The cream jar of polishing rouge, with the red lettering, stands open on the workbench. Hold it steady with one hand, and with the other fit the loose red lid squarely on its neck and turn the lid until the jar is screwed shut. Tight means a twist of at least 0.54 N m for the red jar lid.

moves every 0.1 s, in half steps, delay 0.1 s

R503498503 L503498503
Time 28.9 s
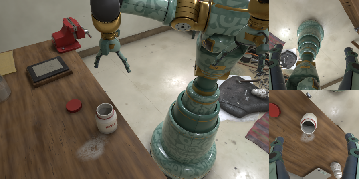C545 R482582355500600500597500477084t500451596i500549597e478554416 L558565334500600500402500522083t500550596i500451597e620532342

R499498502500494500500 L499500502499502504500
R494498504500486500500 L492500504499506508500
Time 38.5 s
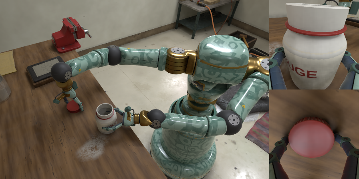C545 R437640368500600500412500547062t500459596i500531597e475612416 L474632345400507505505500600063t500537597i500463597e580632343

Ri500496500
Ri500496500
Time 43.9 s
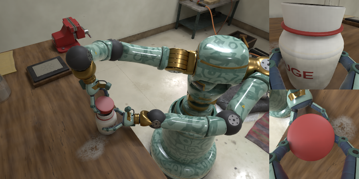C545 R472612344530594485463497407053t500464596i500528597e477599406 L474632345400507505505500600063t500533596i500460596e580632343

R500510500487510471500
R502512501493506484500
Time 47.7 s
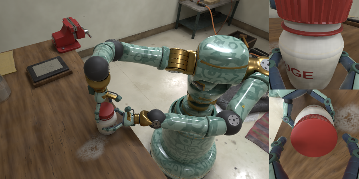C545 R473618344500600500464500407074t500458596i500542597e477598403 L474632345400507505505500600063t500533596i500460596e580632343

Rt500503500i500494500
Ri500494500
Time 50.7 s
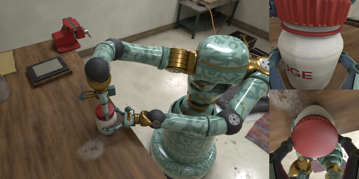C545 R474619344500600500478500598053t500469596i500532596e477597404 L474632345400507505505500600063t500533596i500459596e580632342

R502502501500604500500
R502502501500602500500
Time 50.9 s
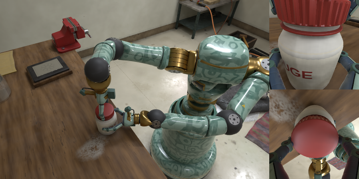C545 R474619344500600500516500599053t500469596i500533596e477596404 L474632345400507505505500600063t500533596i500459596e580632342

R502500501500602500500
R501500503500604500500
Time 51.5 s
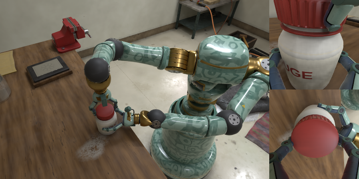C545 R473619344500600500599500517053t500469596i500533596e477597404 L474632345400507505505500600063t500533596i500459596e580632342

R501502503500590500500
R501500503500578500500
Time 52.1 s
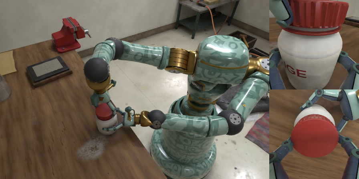C545 R473619344500600500586500448053t500469596i500533596e477596404 L474632345400507507507500600062t500532595i500459596e580630342

hold
hold
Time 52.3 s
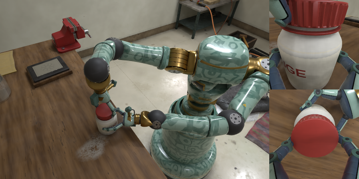C545 R473619344500600500585500447053t500469596i500533596e477596404 L474632345401507508508500600062t500532595i500459596e580630341

Rt500525495i500458485 Lt500478497i500550486
Rt500499500i500489500 Lt500500499i500517501
Rt500498500i500502500 Lt500502500i500497500
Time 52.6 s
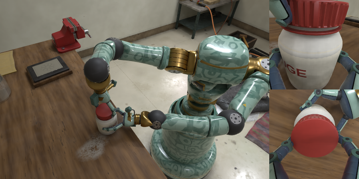C545 R473619344500600500585500447054t500468596i500533596e477596404 L474632345401507507507500600063t500534595i500460597e580630341

Rt500497500i500505500 L499498502t500502500i500494499
Rt500492500i500511500 Lt500507501i500489499
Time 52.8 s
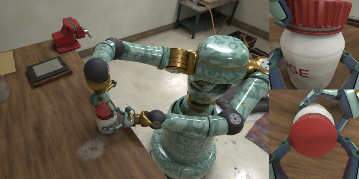C545 R473619344500600500584500446058t500465596i500534596e477596404 L474632345400507507507500600067t500537595i500458597e580630342

Rt500487500i500513500 Lt500517500
R503498502t500491500i500507500 Lt500513500i500496500
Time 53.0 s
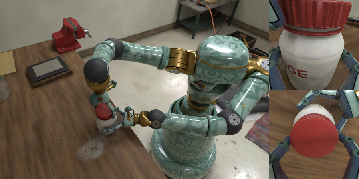C545 R473620344500600500583500445069t500461596i500540596e477596404 L474632345400507505505500600079t500541596i500452596e580631342

Rt500497500 Lt500506500
Lt500499501i500501501
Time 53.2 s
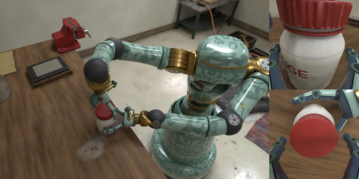C545 R473620344500600500583500444081t500454596i500546596e477596404 L474632345400507505505500600083t500551595i500449596e580632342

Li500501501
R503492502 L510498504
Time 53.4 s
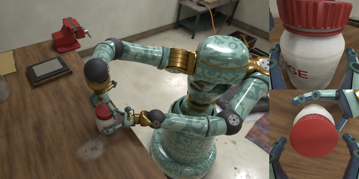C545 R473620344500600500583500444080t500455596i500545596e477596404 L474632345400507505505500600083t500550596i500450596e580632342

R502482504 L520498503
R501468506499500502500 L535498500
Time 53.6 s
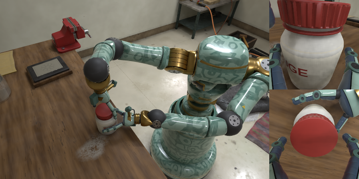C545 R473618344500600500583500444079t500455596i500545596e478596404 L475632345400507505505500600083t500550597i500450597e581634342

R498454508497500505500 L554494500
R493450515492500509500 L567490499
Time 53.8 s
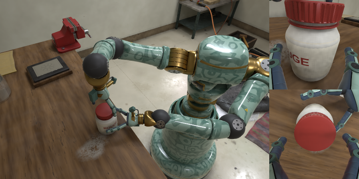C545 R473615344499600499583500444079t500455596i500545596e478595404 L479632345400507505505500600083t500550597i500450597e583635341

R488452523486500515500 L573484500
R483458532484502518500 L573476500
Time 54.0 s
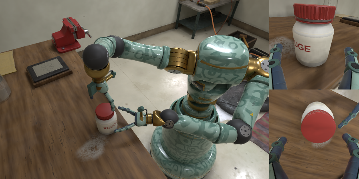C545 R472609346495600495583502444079t500455596i500545596e478594404 L486630344400507505505500600083t500550597i500450597e589639338

R478466536486502519500 L568470500
R478476531488500519500 L557470500
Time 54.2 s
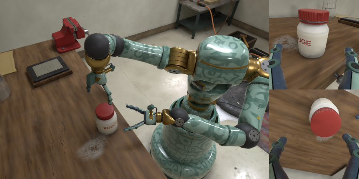C545 R469605350488599490582504443079t500455596i500545596e478595407 L494628344400507505505500600083t500550597i500450597e596641335

R484484526493500515500 L540474499
R491492518495500509500 L523482500
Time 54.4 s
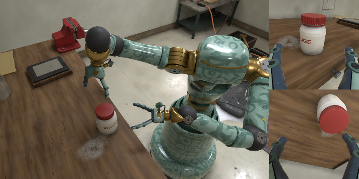C545 R466603353481597486582507443079t500455596i500545596e477597410 L499625344400507505505500600083t500550597i500450597e601642333

L511490502
hold
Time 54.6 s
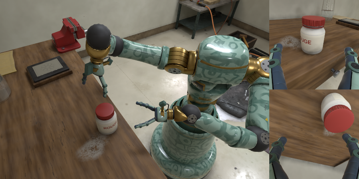C545 R465603354479597484582508443079t500455596i500545596e477598412 L501623344400507505505500600083t500550597i500450597e603641332

hold
hold
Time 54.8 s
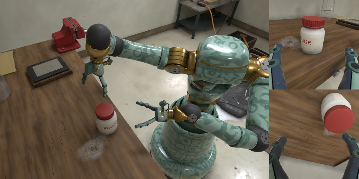C545 R465603354479597484582508443079t500455596i500545596e477598412 L501623344400507505505500600083t500550597i500450597e603641332

hold
hold
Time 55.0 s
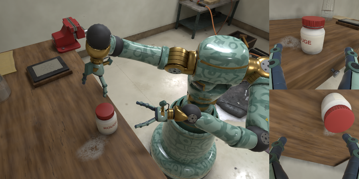C545 R465603354479597484582508443079t500455596i500545596e477598412 L501623344400507505505500600083t500550597i500450597e603641332

hold
hold
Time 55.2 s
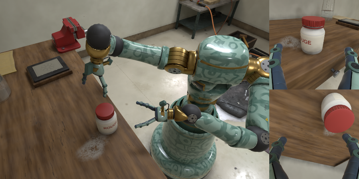C545 R465603354479597484582508443079t500455596i500545596e477598412 L501623344400507505505500600083t500550597i500450597e603641332

hold
hold
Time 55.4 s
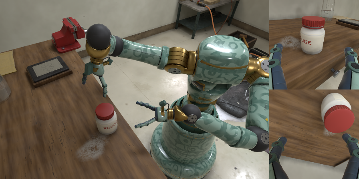C545 R465603354479597484582508443079t500455596i500545596e477598412 L501623344400507505505500600083t500550597i500450597e603641332

done
